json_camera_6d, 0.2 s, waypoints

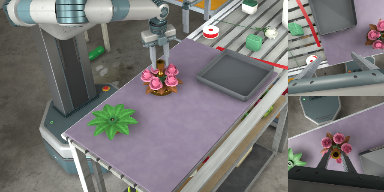R 68 -132 1561, 7 74 67, 93 -29 23, 43. L 238 -328 1697, 7 74 67, -73 49 -47, 128. Base. Camera 1086, -7 -74 -67
{"right": {"position": [0.068, -0.132, 1.561], "rotation": [-0.366, -0.605, 0.707, 0.928, -0.293, 0.229], "gripper": 0.043}, "left": {"position": [0.238, -0.328, 1.697], "rotation": [0.682, 0.454, -0.574, -0.728, 0.495, -0.474], "gripper": 0.128}, "base": [0.000, 0.000, 0.000]}

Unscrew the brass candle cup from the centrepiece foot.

{"right": {"position": [0.067, -0.132, 1.561], "rotation": [0.292, -0.653, 0.699, 0.954, 0.146, -0.262], "gripper": 0.043}, "left": {"position": [0.238, -0.328, 1.697], "rotation": [0.682, 0.453, -0.574, -0.728, 0.495, -0.474], "gripper": 0.128}, "base": [0.000, 0.000, 0.000]}
